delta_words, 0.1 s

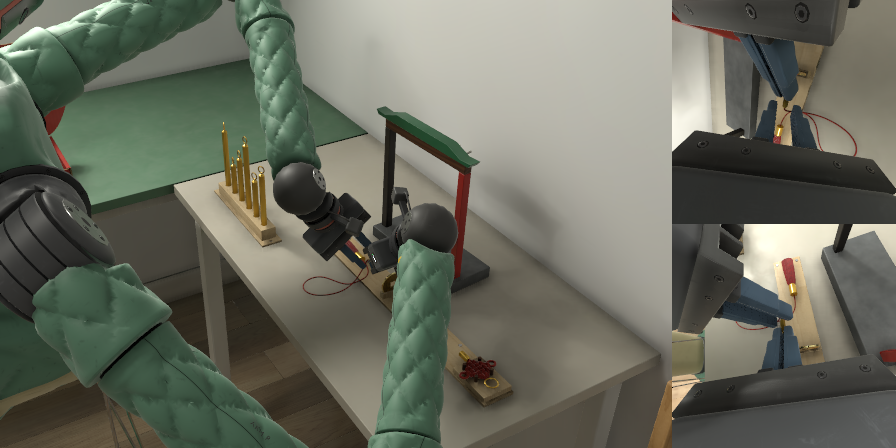R 77 862 1190, -34 73 60, 87 -1 50, 3. L 55 866 1216, 55 81 21, -70 58 -40, 20. Camera 938, 0 55 84, 100 0 0

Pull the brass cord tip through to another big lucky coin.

R right 0 close 2 L right 2 down 1 tipaway 0
